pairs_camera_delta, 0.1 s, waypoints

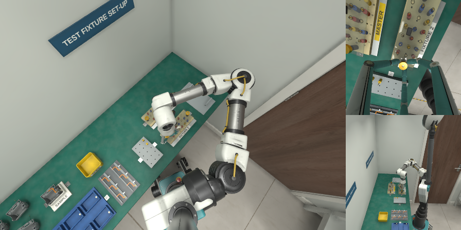R -32 119 895, 0 36 93, 59 75 -29, 26, tips 0 -19 198, 15 10 198, -16 13 200. Base. Camera 939, 0 -36 -93

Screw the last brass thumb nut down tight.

position x=+0 y=+0 z=-1 rotation rx=+0.0 ry=+0.1 rz=+0.0 grip=+1 thumb thumb_x=+0 thumb_y=+0 thumb_z=+0 index index_x=+1 index_y=+0 index_z=+0 middle middle_x=+0 middle_y=-1 middle_z=-1 | base forward=+0 left=+0 turn_left=+0.0
